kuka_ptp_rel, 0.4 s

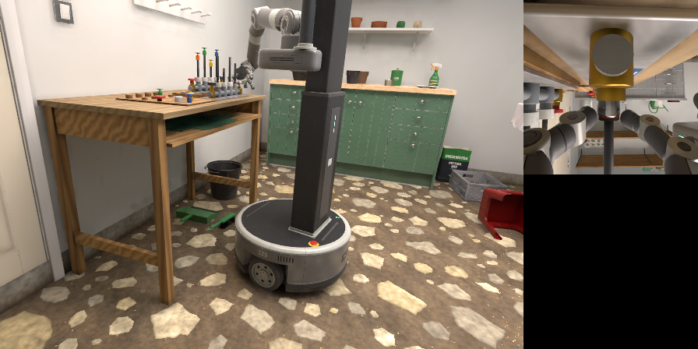R joints 32 73 -16 61 -12 145 55, 530 -202 921, -22 90 -38, -97 -22 4, 27, tips 0 -29 176, 30 102 173, 0 22 178, -30 102 172. Torso joints 801. Base. Camera -606 1357 999, 48 -81 -32, -85 -52 5

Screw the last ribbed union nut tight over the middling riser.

PTP_REL {A1 0.12, A2 -0.90, A3 0.56, A4 0.33, A5 -1.40, A6 0.70, A7 -0.30}
GRIP(49.2)
SET_thumb({thumb_x 0.0, thumb_y -6.9, thumb_z 0.0})
SET_index({index_x 0.0, index_y 20.0, index_z -14.0})
SET_middle({middle_x 0.0, middle_y 10.9, middle_z 0.0})
SET_ring({ring_x 0.0, ring_y 21.1, ring_z -13.4})
